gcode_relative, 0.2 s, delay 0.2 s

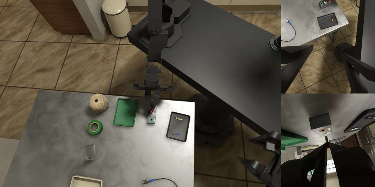R 403 -222 54, 70 52 -49, -60 80 0, 5. L 335 86 163, 11 -48 -87, -99 4 -15, 66. Camera 513 -80 676, -19 -33 -92, -68 72 -12

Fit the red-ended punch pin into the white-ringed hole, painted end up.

T1 G91 G1 X0.5 Y0.4 Z-2.0 A0.0 B0.0 C0.0 S0.7
T2 G91 G1 X0.1 Y-0.1 Z0.3
